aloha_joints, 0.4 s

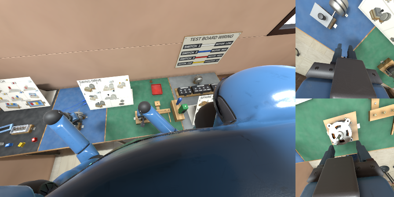R joints -27 -13 123 -3 -104 43, 342 -99 986, 12 -1 -99, -30 -95 -3, 70. L joints 21 5 116 2 -109 -8, 461 354 1048, 20 5 -98, 21 -98 0, 22. Torso joints 832. Base. Camera 91 -25 1740, 45 -19 -87, -39 -92 0
[0.365, 0.082, 2.021, 0.031, -1.895, -0.140, 0.23, -0.464, -0.235, 2.154, -0.061, -1.816, 0.753, 0.74, 0.832, 0.000, 0.000, 0.000]

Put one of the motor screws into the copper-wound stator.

[0.365, 0.084, 2.019, 0.031, -1.894, -0.140, 0.23, -0.230, -0.319, 2.182, -0.004, -1.775, 0.631, 0.20, 0.832, 0.000, 0.000, 0.000]
